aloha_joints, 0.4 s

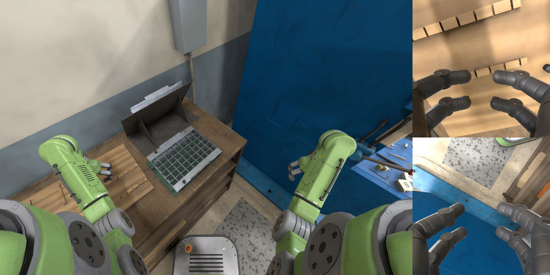R joints 35 -14 52 78 110 159 -2, 384 -410 107, 0 0 -100, 22 97 0, 40, tips 18 -28 146, 18 28 147, -18 28 147, -18 -28 147. L joints 42 -11 52 73 118 150 10, 373 472 94, 1 -1 -100, -41 91 -1, 23, tips 19 20 131, 18 -19 130, -18 -20 131, -18 20 130. Torso joints 799. Base. Head 0 53. Camera 97 9 778, 60 0 -80, 0 -100 1
[0.737, -0.188, 0.903, 1.271, 2.065, 2.618, 0.179, 0.18, 0.019, 0.020, 0.131, 0.018, -0.019, 0.130, -0.018, -0.020, 0.131, -0.018, 0.020, 0.130, 0.615, -0.248, 0.910, 1.368, 1.918, 2.783, -0.042, 0.32, 0.018, -0.028, 0.146, 0.018, 0.028, 0.147, -0.018, 0.028, 0.147, -0.018, -0.028, 0.147, 0.799, 0.000, 0.000, 0.000, 0.000, 0.933]

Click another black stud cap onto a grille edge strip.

[0.929, 0.031, 0.818, 1.074, 2.157, 2.478, -0.077, 0.18, 0.019, 0.020, 0.130, 0.018, -0.020, 0.131, -0.018, -0.020, 0.131, -0.018, 0.020, 0.131, 0.615, -0.247, 0.909, 1.368, 1.918, 2.783, -0.041, 0.32, 0.018, -0.028, 0.146, 0.018, 0.028, 0.147, -0.018, 0.028, 0.147, -0.018, -0.028, 0.147, 0.799, 0.000, 0.000, 0.000, 0.000, 0.933]
